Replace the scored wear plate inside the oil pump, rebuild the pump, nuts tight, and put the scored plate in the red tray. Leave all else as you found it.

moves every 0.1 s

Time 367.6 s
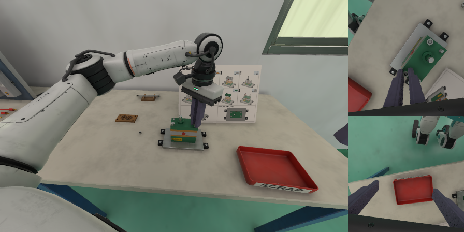C538 R594541278500600500408500540128e617493209 L522579335500600500436500577020e449525324 E524538

hold
hold
hold
L500500501500486500500
L500500501500463500500e500494499
L500500500500448500500
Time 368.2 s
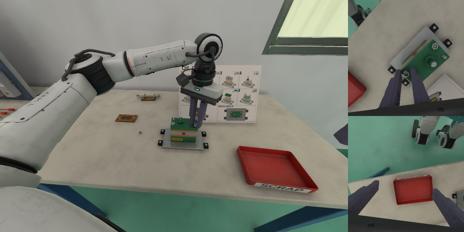C538 R594541278500600500408500540128e617493209 L522579336500600500418500558021e449524324 E524538

L500499500500444500500
L500500500500444500500
L500500500500444500500
L500500500500443500500
L500500500500443500500
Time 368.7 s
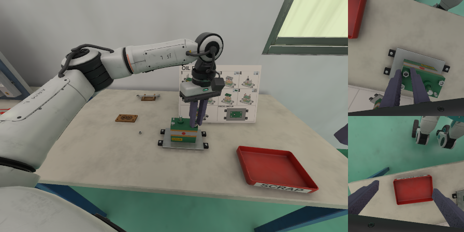C538 R594541278500600500408500540128e617493209 L522579336500600500411500455021e449522323 E524538

L500500499500444499500e498493499
L500500500500444499500
L500500500500443500500
L500500500499443500500
L500500500500443500500
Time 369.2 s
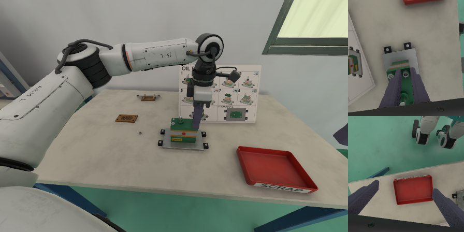C538 R594541278500600500408500540128e617494209 L522579335500600500499500400021e449520323 E524538

L500500500500443500500e500493498
L500500500500444500500
L500500500500444500500
L500500500500443500500
L500500500500443500500e499491497
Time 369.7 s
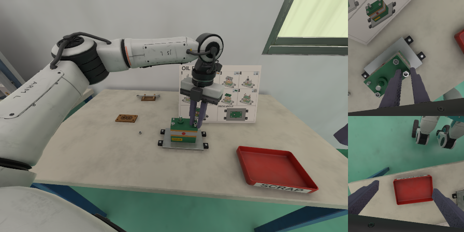C538 R594541278500600500408500540128e617494209 L522579335500600500588500453021e449516322 E524538

L500499500500444500500
L500499500500444500500
L500500500500443500500
L500500500500443500500
L500500500500444500500
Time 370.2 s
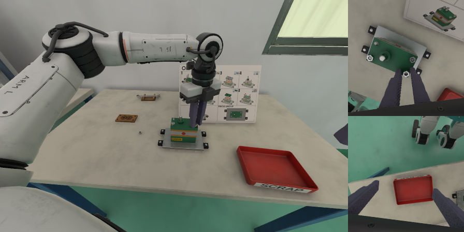C538 R594541278500600500408500540128e617493209 L522579335500600500582500557021e449512320 E524538

L500500500500444500500
L500500500500456500479
L500500500500480500500
hold
L500500500500500500500
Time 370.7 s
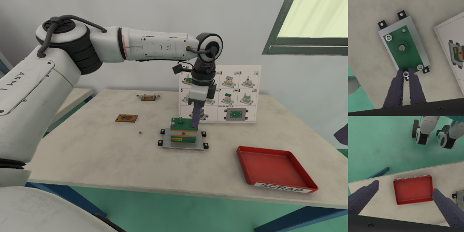C538 R594541278500600500408500540128e617493209 L522579336500600500535500594013e449509319 E524538

hold
hold
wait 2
L500500499500524500500e501500500
L500500499500548501500
L500500499500556501500
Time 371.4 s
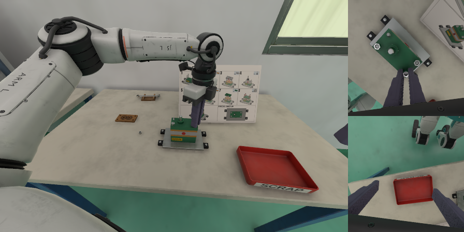C538 R594541278500600500408500540128e617493209 L522579335500600500573500568012e449510320 E524538

L500500499500557500500
L500500499500557500500
L500500499500557500500
L500500499500556500500
L500500499500556500500
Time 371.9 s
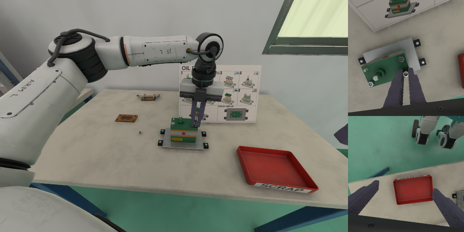C538 R594541278500600500408500540128e617493209 L522579336500600500597500477012e449515321 E524538

L500500499500557500500
L500500499500557500500e499503501
L500500499500557500500
L500500499500557500500
L500500499500556500500
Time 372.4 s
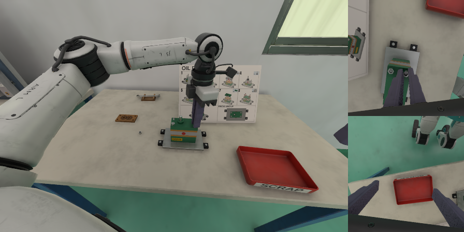C538 R594541278500600500408500540128e617493209 L522579335500600500513500401012e448518322 E524538

L500500499500556500500
L500500499500557500500
L500500500500557500500
L500500500500557500500
L500500500500556500500
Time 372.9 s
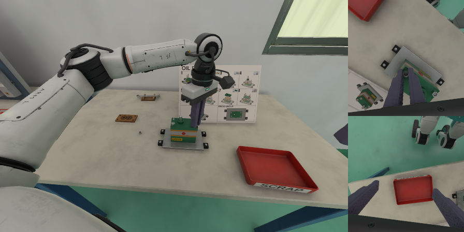C538 R594541278500600500408500540128e617493209 L522579336500600500418500443012e449522323 E524538

L500500499500556500500e500500500
L500500499500557500500
L500500499500557500500
L500500500500557500500
L500500500500557500500
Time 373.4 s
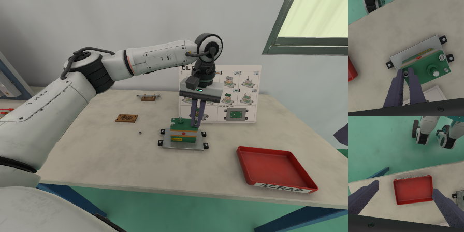C538 R594541278500600500408500540128e617494209 L522579336500600500411500546012e449524324 E524538

L500500500500552500510
L500500499500532500509
hold
L500500499500502500500
hold
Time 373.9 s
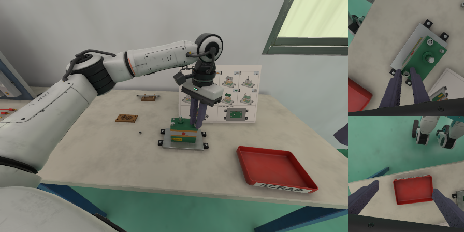C538 R594541278500600500408500540128e617494209 L522579335500600500437500577021e449525324 E524538

hold
L500500501500495500500
L500500501500475500500
L500500500500454500500
L500500500500445500500
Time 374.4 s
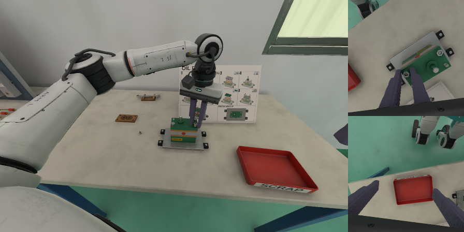C538 R594541278500600500408500540128e617494209 L522579335500600500413500549021e449525324 E524538

L500500500500444500500e499494499
L500500500500443500500
L500500500500443500500
L500500500500444500500
L500500500500444500500
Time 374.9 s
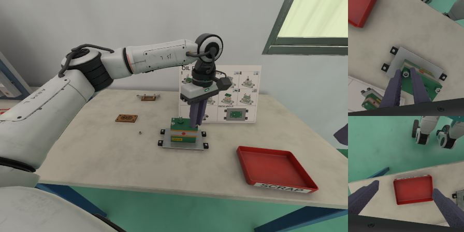C538 R594541278500600500408500540128e617494209 L522579335500600500422500437021e449522323 E524538

L500500500500443500500e497492498
L500500500500443500500
L500499500500443500500
L500500500500444500500
L500500500500444500500
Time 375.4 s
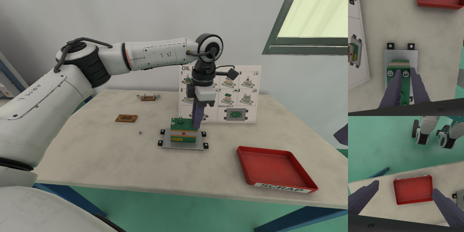C538 R594541278500600500408500540128e617494209 L522579335500600500510500400021e449519323 E524538

L500500500500443500500
L500500500500443500500
L500500500501444500500
L500500500501444500500e499491497
L500500500500443500500
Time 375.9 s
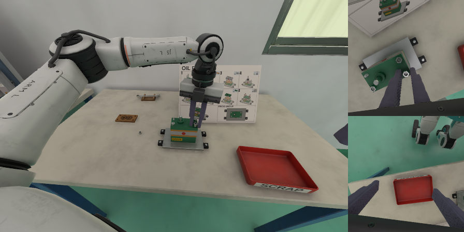C538 R594541278500600500408500540128e617493209 L522579335500600500596500473021e449515322 E524538

L500500500500443500500
L500500500500443500500
L500500500500444500500
L500499500500444500500
L500500500500443500500e500489496
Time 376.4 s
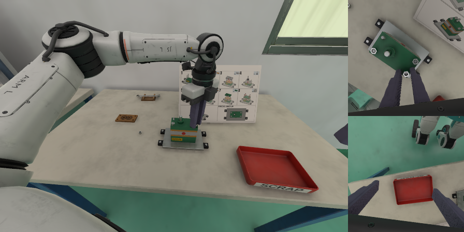C538 R594541278500600500408500540128e617493209 L522579335500600500568500573021e449512320 E524538

L500500500500447500479
L500500499500468500500
hold
L500500500500499500500
L500500499500504500500
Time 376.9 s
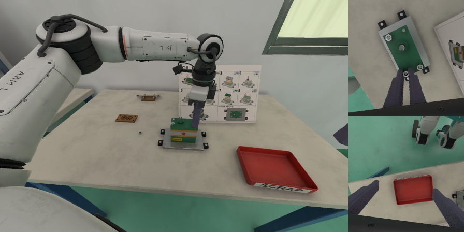C538 R594541278500600500408500540128e617494209 L522579336500600500535500594012e449509319 E524538

L500500500500524500500
L500500500500546500500
L500500500500555500500
L500500500500556500500
L500500500500557500500
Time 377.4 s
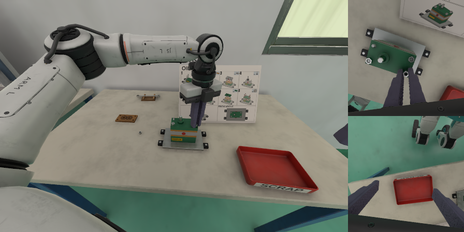C538 R594541278500600500408500540128e617494209 L522579336500600500595500530012e449513321 E524538

L500500500500557500500
L500500500500556500500
L500500500500556500500
L500500500500557500500e500504501
L500500500500557500500
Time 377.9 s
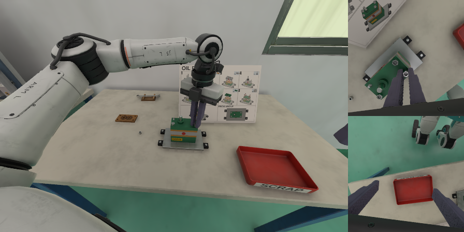C538 R594541278500600500408500540128e617494209 L522579335500600500578500438012e448517322 E524538

L500500500500557500500
L500500500500556500500
L500500500500556500500
L500500500500557500500
L500500500500557500500
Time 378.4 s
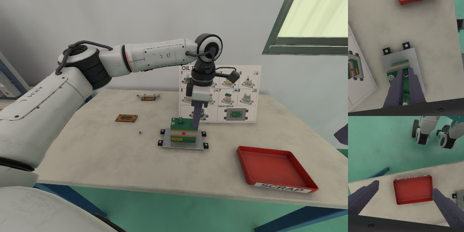C538 R594541278500600500408500540128e617493209 L522579336500600500470500405012e449521323 E524538

L500500499500556500500e501503501
L500500499500556500500
L500500499500557500500
L500500499500557500500
L500500499500557500500
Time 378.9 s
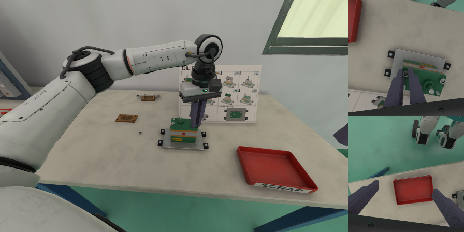C538 R594541278500600500408500540128e617494209 L522579336500600500402500482012e449523324 E524538

L500500499500557500500
L500500499500557500500e500501500
L500500499500557500500
L500500499500552500510
L500500499500532500509
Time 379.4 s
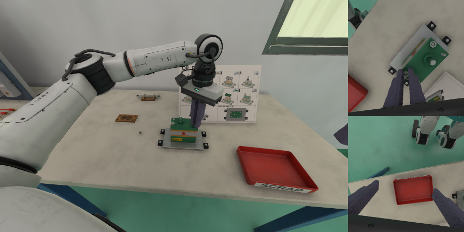C538 R594541278500600500408500540128e617493209 L522579336500600500433500574014e449525324 E524538

L500500499500511500500
hold
hold
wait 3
L500500500500476500500
L500500500500452500500
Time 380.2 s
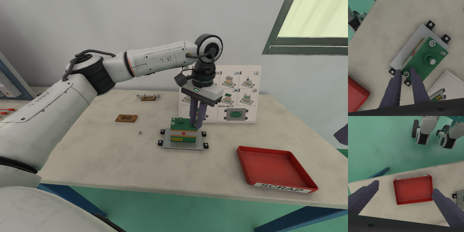C538 R594541278500600500408500540128e617493209 L522579335500600500425500566021e449525324 E524538

L500500500500444500500
L500500500500443500500
L500500500500443500500e499494499
L500500500500444500500
L500499500500444499500
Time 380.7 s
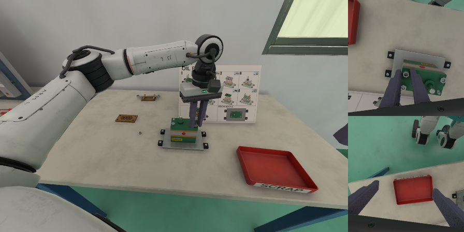C538 R594541278500600500408500540128e617494209 L522580335500600500406500465021e449523324 E524538

L500500500500443499500
L499500500500443500500
L500500500499444500500e500492498
L501500500500444500500
L500500500500443500500
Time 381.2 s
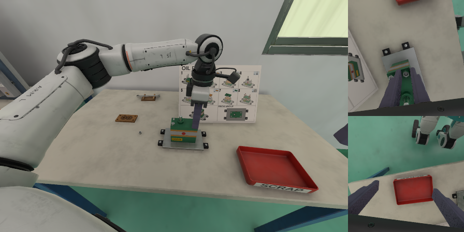C538 R594541278500600500408500540128e617494209 L522579335500600500488500401021e449519323 E524538

L500500500500443500500
L500499500500443500500
L500500500500444500500
L500500500500444500500
L500500500500443500500
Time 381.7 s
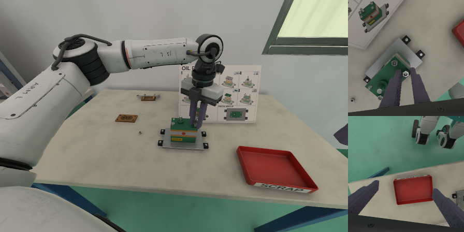C538 R594541278500600500408500540128e617494209 L522579335500600500576500435021e449517322 E524538

L500500500501443500500e499491497
L500500500501444500500
L500500500500444500500
L500500500499443500500
L500500500500443500500
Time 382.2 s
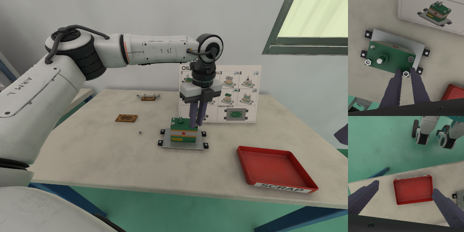C538 R594541278500600500408500540128e617493209 L522579335500600500588500547021e449513321 E524538

L500500500500444500500e500489496
L500500500500448500479
L500500500500467500500
hold
hold
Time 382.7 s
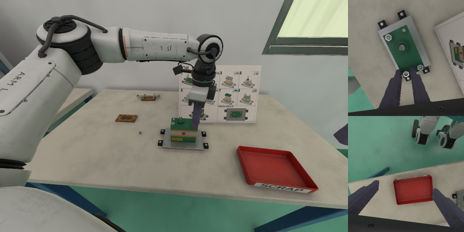C538 R594541278500600500408500540128e617493209 L522579335500600500535500594017e449509319 E524538

L500499500500500500500
hold
L500499500500504500500
L500499500500524500500
L500500500500546500500
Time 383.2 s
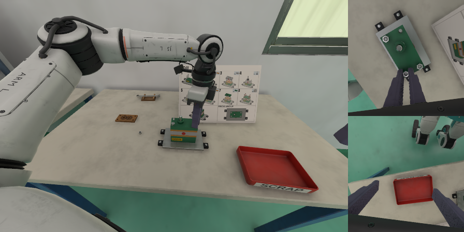C538 R594541278500600500408500540128e617493209 L522579336500600500549500587012e449510320 E524538

L500500500500555500500
L500500500500556500500
L500500500500557500500
L500500500500557500500
L500500500500556500500
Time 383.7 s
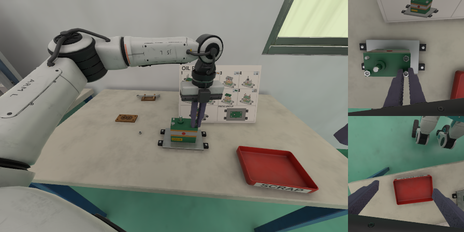C538 R594541278500600500408500540128e617493209 L522579335500600500600500498012e449515321 E524538

L500499500500556500500
L500499500500557500500e500503501
L500499500500557500500
L500500500500556500500
L500500500500556500500
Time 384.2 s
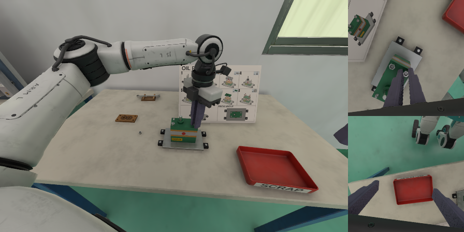C538 R594541278500600500408500540128e617494209 L522580335500600500545500410012e449518322 E524538

L500500500500557500500
L500500500500557500500
L500500500500557500500
L500500499500557500500
L500500499500556500500e499501500
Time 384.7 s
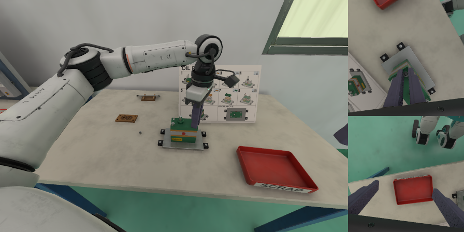C538 R594541278500600500408500540128e617494209 L522580336500600500441500419012e449522323 E524538

L500500499500556500500
L500500499500557500500
L500500499500557500500
L500500499500557500500
L500500499500557500500
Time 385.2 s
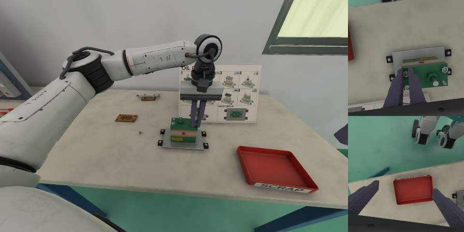C538 R594541278500600500408500540128e617493209 L522579336501600500401501515012e449524324 E524538

L500500499500556500500
L500500499500552500510
L500499499500533500509
hold
hold
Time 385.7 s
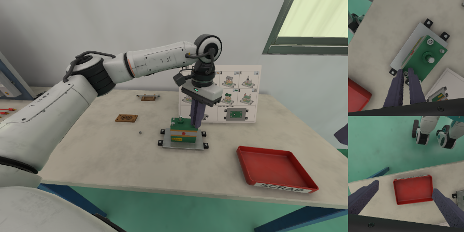C538 R594541278500600500408500540128e617493209 L522579336500600500436501577012e449526324 E524538

hold
hold
L500501501500496500500
L500501500500476500500
L500500500500454501500e500494499
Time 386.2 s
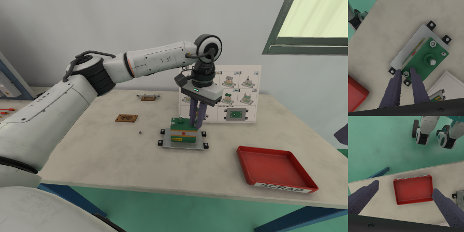C538 R594541278500600500408500540128e617493209 L522579335500600500430501572021e449526324 E524538

L500500500500445500500
L500500500500444500500
L499500500500443500500
L500500500500443500500
L500500500500444500500
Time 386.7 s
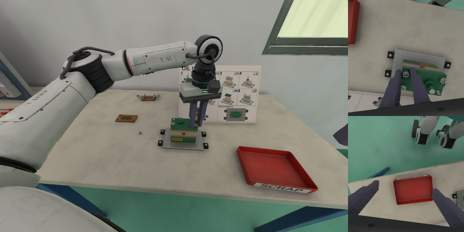C538 R594542278500600500408500540128e617494209 L522580335500600500406500465021e449524324 E524538

L500500500500444500500e498492498
L500500500500443499500
L500499500500443499500
L500499500500443500500
L500500500500444500500
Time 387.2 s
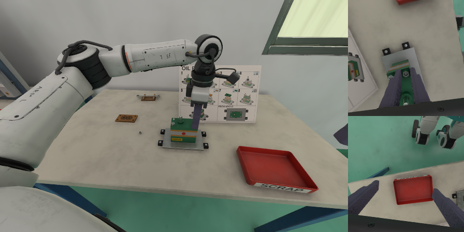C538 R594541278500600500408500540128e617494209 L522580336500600500478500403021e449520323 E524538

L500501500500444500500
L500500500500443500500
L501499500500443500500
L500500500500444500500e499490497
L500500500500444499500
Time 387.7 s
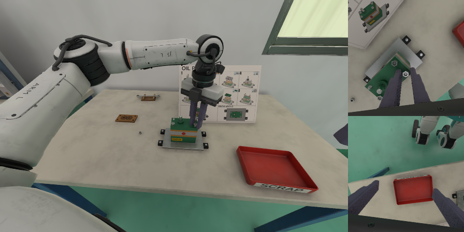C538 R594541278500600500408500540128e617494209 L522580335500600500582500443021e449517322 E524538

L500500500500443500500
L499500500500443500500
L500500500500444500500
L500500500500444500500
L500500500500443500500
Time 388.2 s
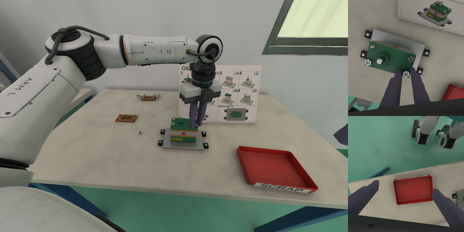C538 R594541278500600500408500540128e617494209 L522580335500600500588500547021e449513321 E524538

L500500500500443500500
L500500500500448500479
L500500500500468500500
L500499500500489500500
L500500500
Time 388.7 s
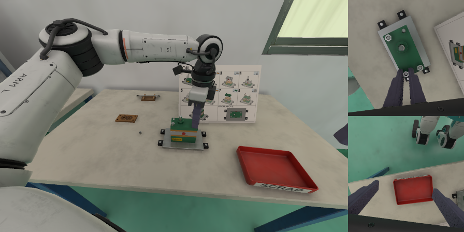C538 R594541278500600500408500540128e617493209 L522580336500600500534500594012e449510320 E524538

hold
hold
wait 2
L500500499500523500500
L500500499500547500500e500504502
L500500499500555500500
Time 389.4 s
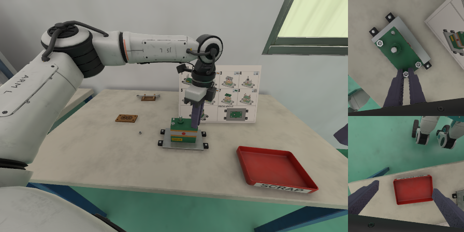C538 R594541278500600500408500540128e617494209 L522580335500600500565500576012e449512320 E524538

L500500499500555500500
L500500500500555500500
L500500500500555500500
L500500500500555500500
L500500499500555500500
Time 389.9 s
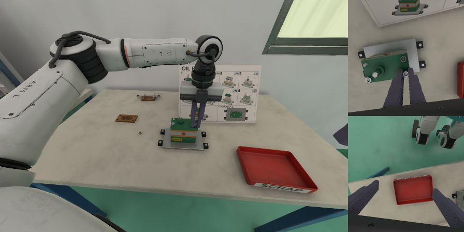C538 R594541278500600500408500540128e617494209 L522580336500600500600500491012e448516322 E524538

L500500499500554500500
L500500499500555500500
L500500500500555500500e501504501
L500500500500555500500
L500500500500555500500
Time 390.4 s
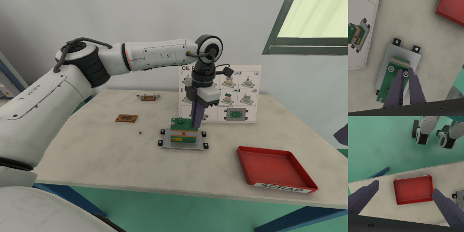C538 R594541278500600500408500540128e617494209 L522580336500600500541500409012e449519323 E524538

L500500499500555500500
L500500499500555500500
L500500499500555500500
L500500499500555500500e499501500
L500500499500555500500
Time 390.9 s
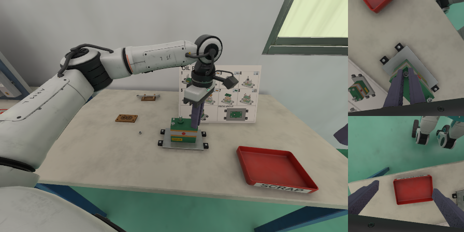C538 R594541278500600500408500540128e617494209 L522580335500600500441500420012e448522323 E524538

L500500499500555500500
L500500499500555500500
L500500499500555500500
L500500499500553500500
L500500499500546501500
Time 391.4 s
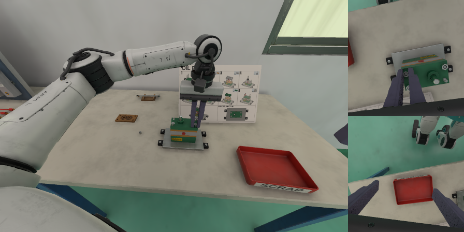C538 R594541278500600500408500540128e617493209 L522580335501600500401501512012e449524324 E524538

L500500499500539501500
L500500499500533500500
L500500499500529500500
L500500499500528500500
L500500499500528500500
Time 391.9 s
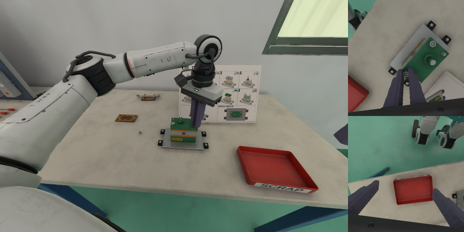C538 R594541278500600500408500540128e617493209 L522580335500600500430500572012e449526324 E524538

L500500499500528500500
L500500499500526500500
L500500499500517500500
hold
hold
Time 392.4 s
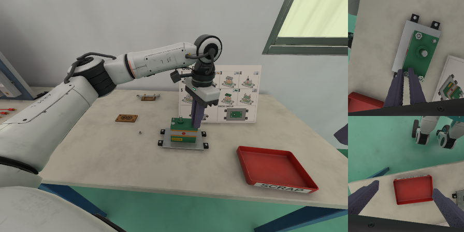C538 R594541278500600500408500540128e617493209 L522580335500600500463501593012e449527324 E524538

L500500500500502500510
L500500500500502500509
hold
L500500500
L500498500
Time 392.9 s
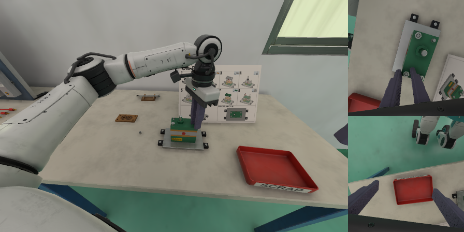C538 R594541278500600500408500540128e617493209 L522580335500600500465501594021e449527324 E524538

L500487500500499500500
L498476501500497500500e500483497
L489473503500486500500e492482497
L478476505500474500504
L464485508500465500500e468487497
